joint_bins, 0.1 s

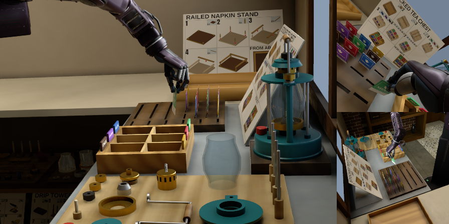R joints 92 80 -121 119 38 -64 96, 413 -371 947, -5 4 -100, 79 -61 -7, 0, tips 11 33 105, 20 43 106, 6 46 105, -8 34 50, -18 33 45. Torso joints 752. Base. Camera -390 -1686 1263, 49 84 -24, 85 -52 -6

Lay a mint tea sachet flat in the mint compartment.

129 144 131 130 132 132 114 0 129 128 129 128 128 128 128 128 128 128 128 128 128 128 128 128 128 128 128
